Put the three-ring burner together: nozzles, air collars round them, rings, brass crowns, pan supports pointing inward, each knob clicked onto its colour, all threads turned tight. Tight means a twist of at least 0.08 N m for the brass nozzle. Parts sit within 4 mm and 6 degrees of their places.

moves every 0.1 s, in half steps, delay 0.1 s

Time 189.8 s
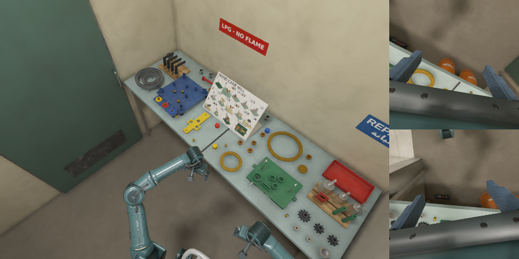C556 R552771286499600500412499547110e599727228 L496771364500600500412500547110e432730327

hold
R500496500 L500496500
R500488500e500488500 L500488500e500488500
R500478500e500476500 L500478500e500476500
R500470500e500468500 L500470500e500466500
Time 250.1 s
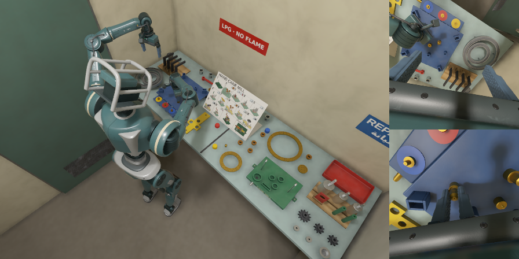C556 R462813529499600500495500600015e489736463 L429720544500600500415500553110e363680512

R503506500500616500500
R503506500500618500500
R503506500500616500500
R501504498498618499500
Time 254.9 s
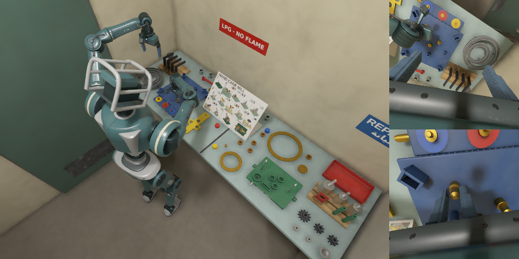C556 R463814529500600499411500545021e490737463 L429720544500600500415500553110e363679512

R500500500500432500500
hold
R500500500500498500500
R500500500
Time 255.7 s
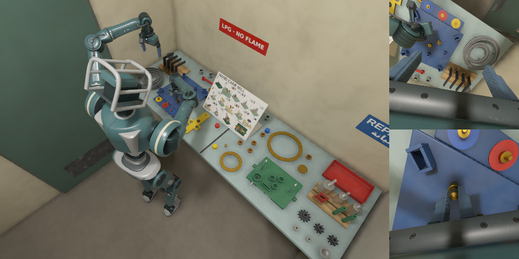C556 R463814529500600499405500532015e490737463 L429720544500600500415500553110e363679512

R501500498500614500500
R501500498500614500500
R501500498500616500500
R501500498501616498500
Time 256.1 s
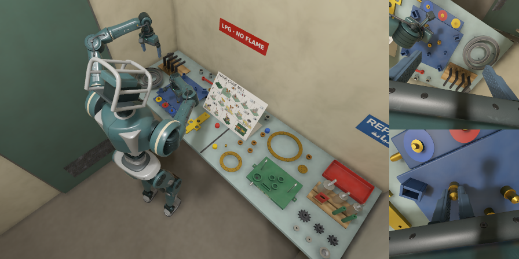C556 R463814529500600499463500593015e490736463 L429720544500600500415500553110e363679512

R501500498501614498500
R501500498500614500500
R501500498500616500500
R502500497500616500500
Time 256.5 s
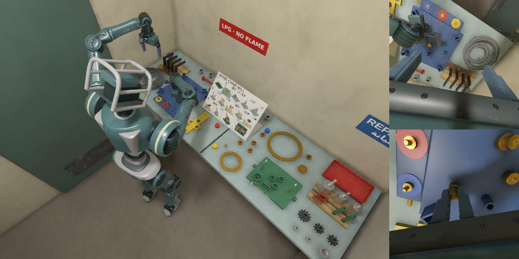C556 R463814529500600500549500587015e490735463 L429720544500600500415500553110e363679512

R501500496500614500500
R501500496500614500500
R500500497500616500500
R500500497498616499500e494492501
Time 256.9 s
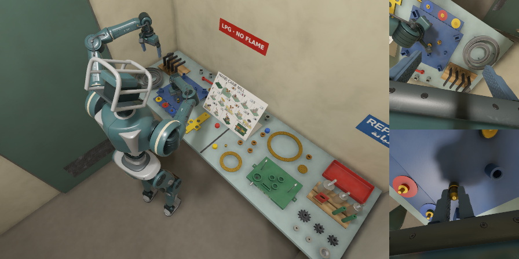C556 R463814530500600501598500518015e490735463 L429720544500600500415500553110e363679512

R500500497499614502500
R500500497499616502500
R500500497500616500500
R500500497500616500500
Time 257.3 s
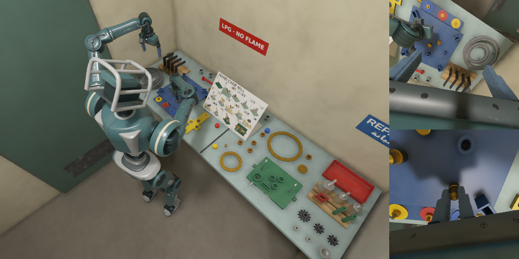C556 R463814530500600500576500435015e489733463 L429720544500600500415500553110e363680512

R498500499499616502500
R498500499499614502500
R498500499500616500500
R498500499500616500500e491488506
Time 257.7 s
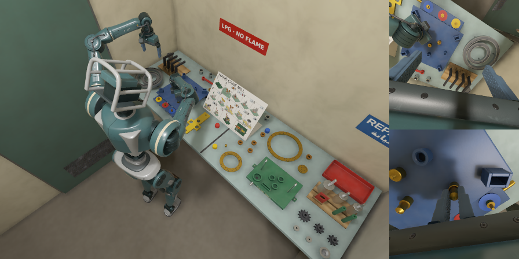C556 R463814529500600500498500400015e489733464 L429720544500600500415500553110e363680512

R498500499500608500500
R498500499500568500500
hold
hold
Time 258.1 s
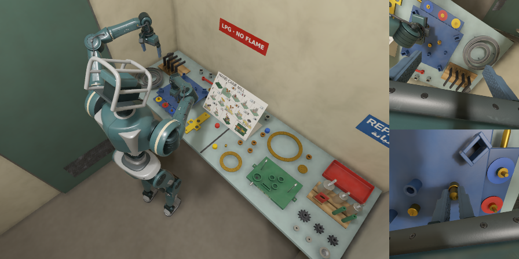C556 R463814529500600500440500420015e488731464 L429720544500600500415500553110e363679512

hold
R498500499500452500510
R498500499500402500506
R502500501500386500500
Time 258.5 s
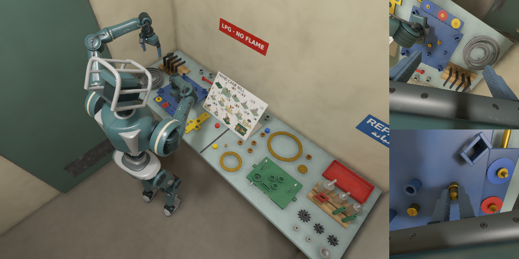C556 R463814529500600500461500408022e488731464 L429720544500600500415500553110e363679512

R502500501500384500500
R502500501500384500500
R500500500498384499500
R500500500500384500500
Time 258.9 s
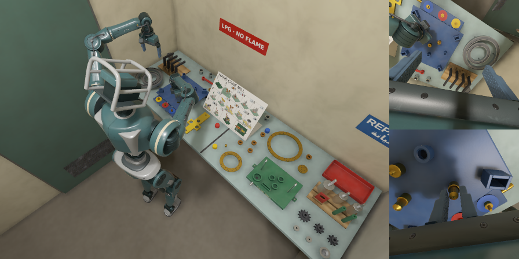C556 R463814529500600500548500412021e489733464 L429720544500600500415500553110e363679512

R498500499500386500500
R501502498500384500500
R502500501500384500500
R502500501500384500500
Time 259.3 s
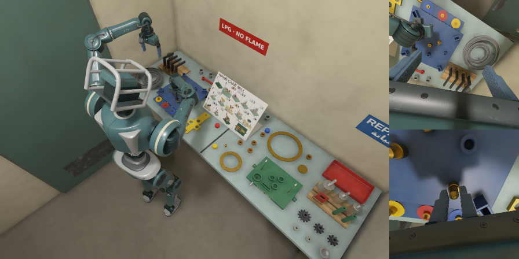C556 R463814529500600500598500481021e489734463 L429720544500600500415500553110e363679512

R500500500500384500500
R500500500500384500500
R500500500500386500500
R500500500498386499500
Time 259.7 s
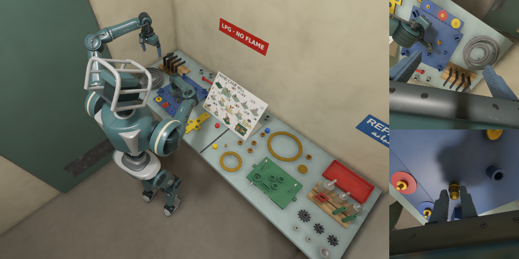C556 R463814529500600500577500564021e490735463 L429720544500600500415500553110e363679512

R500500500498384499500
R500500500500384500500
R500500500499386502500
R500500500499384502500
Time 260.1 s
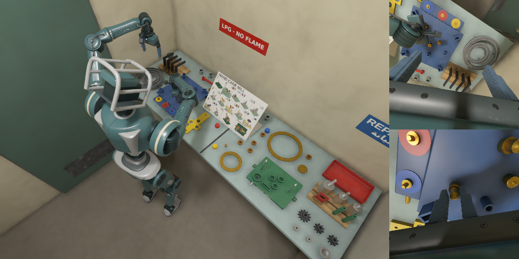C556 R463814529500600500499500600021e489736463 L429720544500600500415500553110e363679512

R500500500500384500500
R500500500500386500500
R500500500500386500500
R500500500500384500500
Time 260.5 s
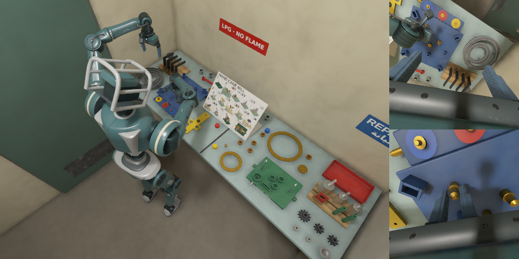C556 R463814529500600500423500563021e490737463 L429720544500600500415500553110e363679512

R500500500500392500500
R500500500500432500500
hold
hold
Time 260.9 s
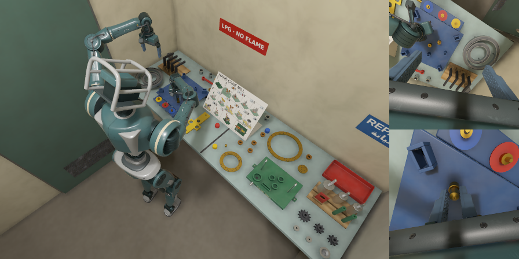C556 R463814529500600500400500506021e490737463 L429720544500600500415500553110e363679512

hold
R500500500500550500490
R500500500500598500500
R500500500500612500500
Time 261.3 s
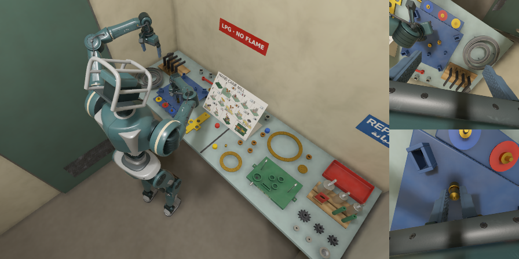C556 R463814529500600500405500532016e490737463 L429720544500600500415500553110e363679512

R501500498500614500500
R501500498500616500500e500490503
R501500498500616500495
R501500498500614500500
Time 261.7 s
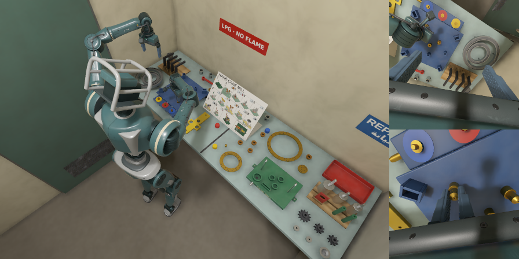C556 R463814529500600500463500593015e490736463 L429720544500600500415500553110e363679512

R501500498500616500500
R501500498498616499500
R502500497500616500500
R501500496500616500500
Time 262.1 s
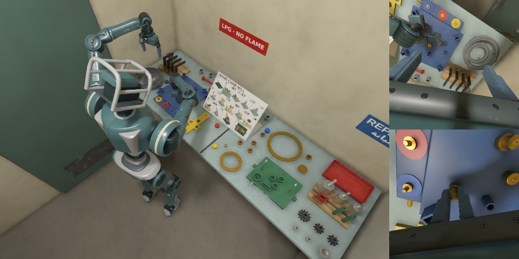C556 R463814530500600500548500587015e490735463 L429720544500600500415500553110e363679512

R501500496498616499500
R501500496498614499500
R500500497499614502500
R498500496499616502500
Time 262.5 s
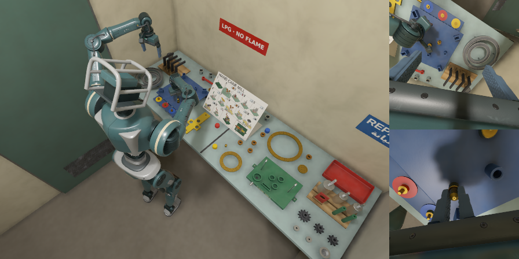C556 R463814530500600500598500518015e489735463 L429720544500600500415500553110e363679512

R498500496500614500500
R498500496500616500500
R498500496499616502500
R498500496499616502500e495488504
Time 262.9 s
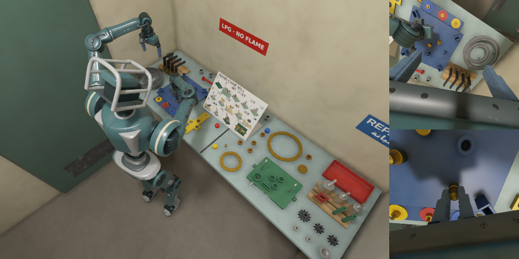C556 R463814530500600501576500435015e489734463 L429720544500600500415500553110e363679512

R497500498500614500500
R497500498500616500500
R497500498499616502500
R497500498499616502500
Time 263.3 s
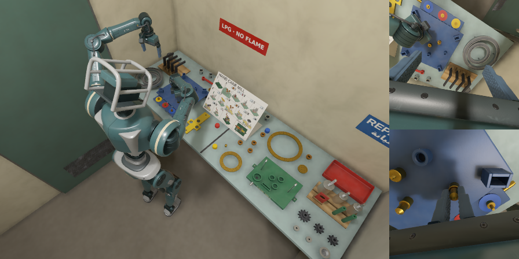C556 R463814529501600500498500400015e488732464 L429720544500600500415500553110e363679512

R498500499500606500500
R498500499500566500500
hold
hold
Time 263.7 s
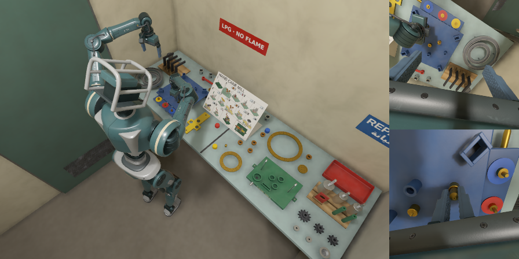C556 R463814529500600500440500420015e488731464 L429720544500600500415500553110e363679512

R497500500500500500500
hold
R497500500500492500510
R497500500500450500506
R500500500500406500500
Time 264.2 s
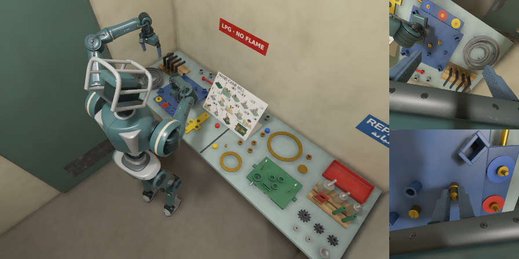C556 R463814529500600500446500416024e487732464 L429720544500600500415500553110e363679512

R503500500500388500500
R503500500499386502500
R500500500499386502500
R500500500500386500500
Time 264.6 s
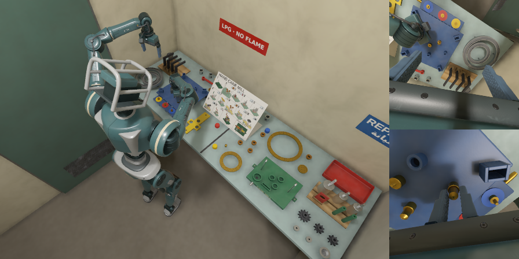C556 R463814529500600500527500404021e489733464 L429720544500600500415500553110e363679512

R500500500500384500500
R500500500500386500500
R500500500500386500500
R500500500500384500500
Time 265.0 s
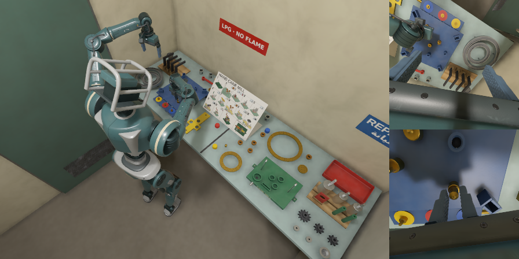C556 R463814529500600500592500460021e489734463 L429720544500600500415500553110e363679512

R500502500500386500500
R500502500500384500500
R500500500500384500500
R500498500500384500500
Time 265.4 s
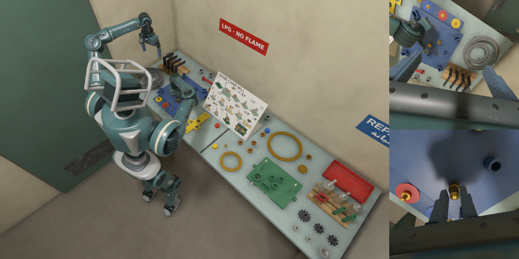C556 R463814529500600500589500545021e489735463 L429720544500600500415500553110e363679512

R500500500500384500500
R502500501499386502500
R500500500499384502500
R498500499500386500500
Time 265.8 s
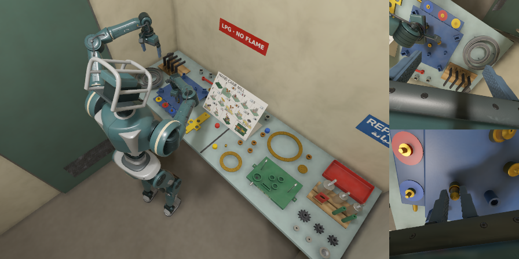C556 R463814529499600500522501598021e490736463 L429720544500600500415500553110e363679512

R500500500500384500500
R502500501500384500500
R500500500500386500500
R500500500500384500500
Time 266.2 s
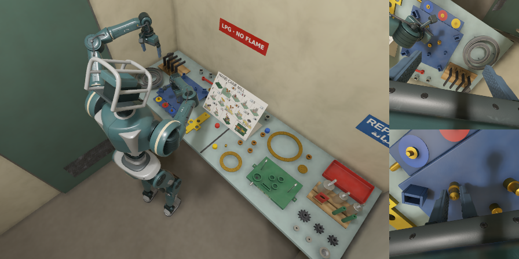C556 R463814529500600500438500578021e490737463 L429720544500600500415500553110e363679512

R500500500500386500500
R501500498500394500500
R500500500500434500500
R500500500500476500500
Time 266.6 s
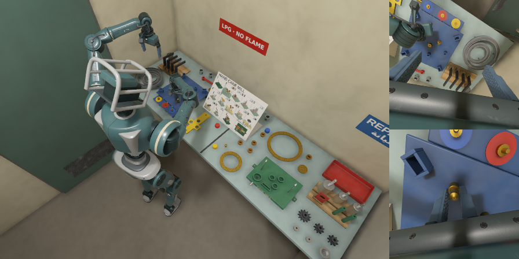C556 R463814529500600500400500510021e490738462 L429720544500600500415500553110e363679512

hold
hold
R500500500500550500489
R500500500500598500500
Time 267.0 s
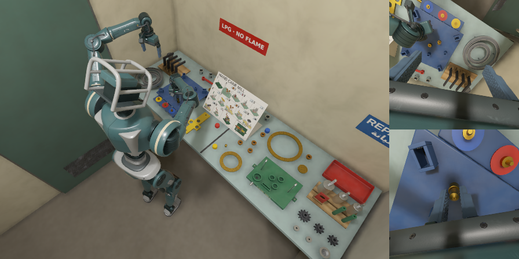C556 R463814529500600500401500510021e490738462 L429720544500600500415500553110e363679512

R499500502500614500500e495492504
R500500500500616500500
R502500501500616500500
R502500501500616500500
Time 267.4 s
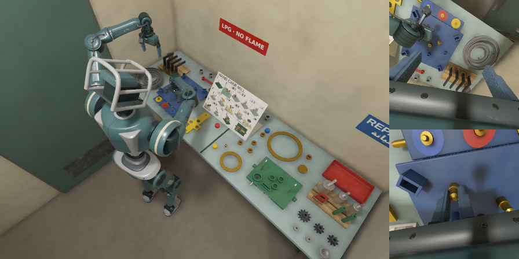C556 R463814529499600500444500583015e489736463 L429720544500600500415500553110e363679512

R502500501500614500500
R503500500500616500500
R501500498498616499500
R501500498498616499500
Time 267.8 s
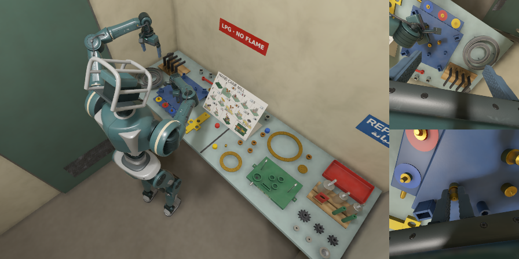C556 R462814530499600500528500596015e489736463 L429720544500600500415500553110e363679512

R501500498500616500500
R501500498500616500500
R502500497498616499500
R501500496498616499500
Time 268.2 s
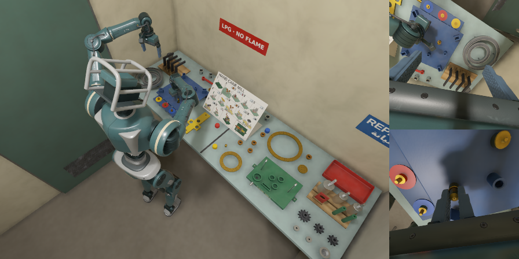C556 R463814530499600500592500539015e489736463 L429720544500600500415500553110e363679512

R501500496500616500500
R500500497500616500500e498490503
R498500496498616499500
R498500496498614499500
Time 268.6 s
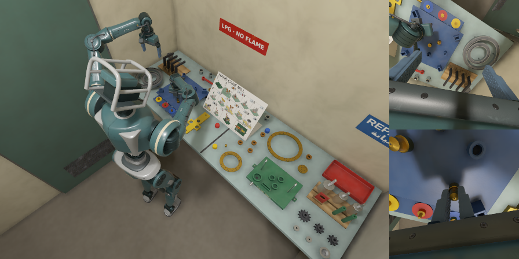C556 R463814530500600501588500453015e489734463 L429720544500600500415500553110e363679512

R498500496499616502500
R498500496499614502500
R497500498500614500500
R497500498500616500500
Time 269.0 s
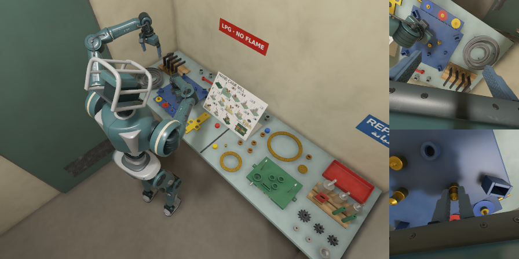C556 R463814529500600500520500402015e489733464 L429720544500600500415500553110e363679512

R497500498500616500500
R496500499500608500500
R497500500499568502500
R497500500
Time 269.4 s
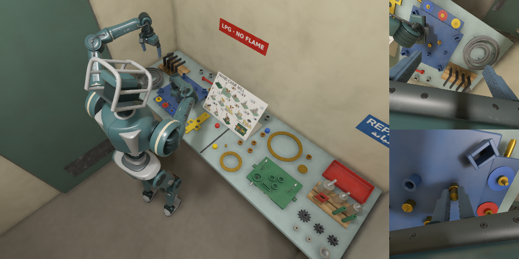C556 R463814529501600499443500418015e488733464 L429720544500600500415500553110e363679512

hold
R497500500502500501500
hold
hold
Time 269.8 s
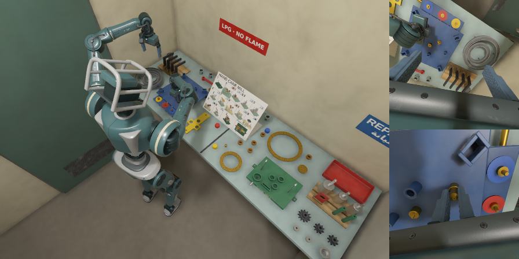C556 R463814529500600500439500421015e488732464 L429720544500600500415500553110e363679512

R497500500500450500510
R497500500500400500506
R497500500499384502500
R500500500500384500500
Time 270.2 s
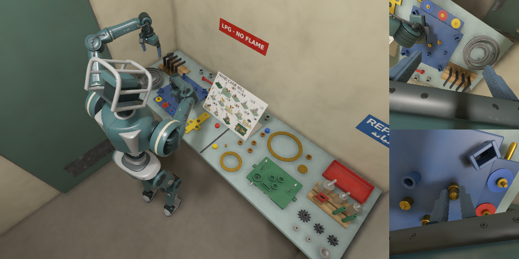C556 R463814529500600500483500401021e488733464 L429720544500600500415500553110e363679512

R502500501500386500500
R500500500500386500500
R500500500500384500500
R500500500500384500500
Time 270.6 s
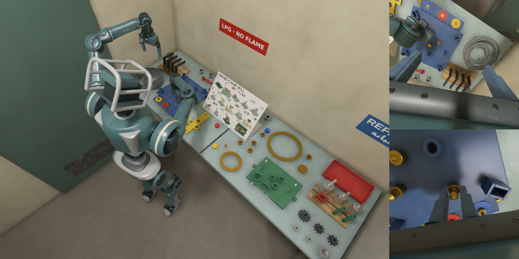C556 R463814529500600500565500424021e489734463 L429720544500600500415500553110e363679512

R500500500500384500500
R500500500500386500500
R502500501500386500500
R502500501500384500500
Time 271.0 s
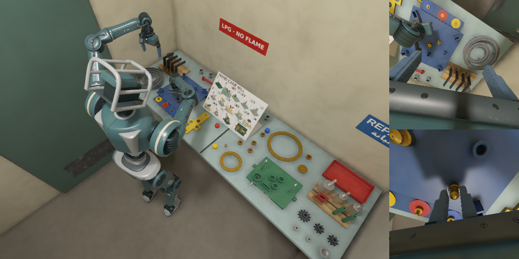C556 R463814529500600500600500503021e489736463 L429720544500600500415500553110e363679512

R500500500500386500500
R500500500500386500500
R500500500500386500500
R500500500498384499500
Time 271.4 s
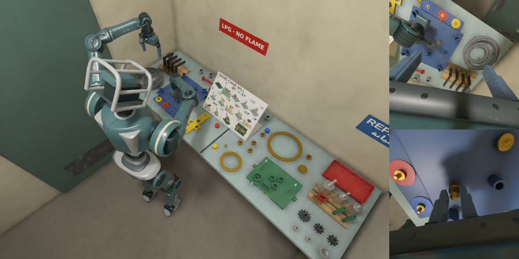C556 R463814529500600500561500579021e490736463 L429720544500600500415500553110e363679512

R500502500498386499500
R500502500499384502500
R501500498499386502500
R501498498500384500500
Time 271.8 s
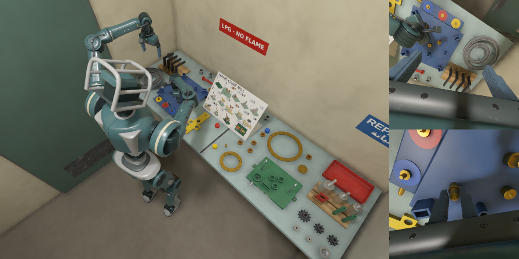C556 R463815529500600499478500598021e490737463 L429720544500600500415500553110e363679512

R500500500500384500500e499494502
R500500500500386500500
R499498502500384500500
R500500500500392500500
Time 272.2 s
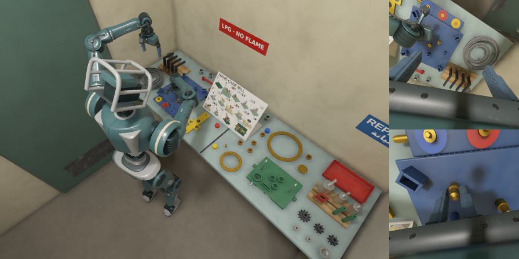C556 R463814529500600500411500545021e490737463 L429720544500600500415500553110e363680512

R500502500500434500500
R500500500500478500500
hold
hold
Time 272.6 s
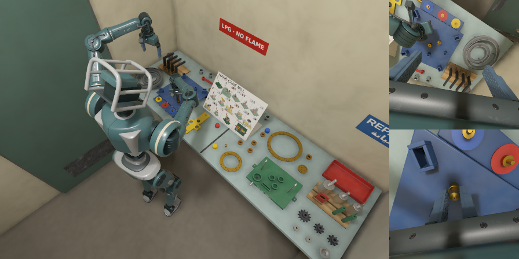C556 R463814529500600500400500506021e490737463 L429720544500600500415500553110e363680512

R500500500500550500488
R500500500500598500500
R500500500500612500500
R500500500500616500500
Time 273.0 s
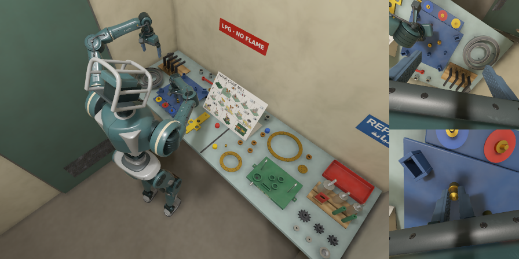C556 R463814529500600500414500551015e490737463 L429720544500600500415500553110e363680512

R500500500500616500500
R500500500500616500494
R501500498500616500504
R501500498500616500500
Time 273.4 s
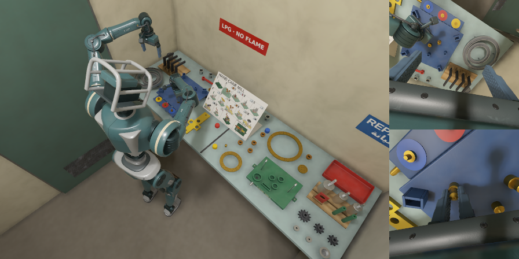C556 R463814529500600500485500599015e489737463 L429720544500600500415500553110e363680512

R501500498500614500500
R501500498500616500500
R500500497500616500500
R500500497500616500500
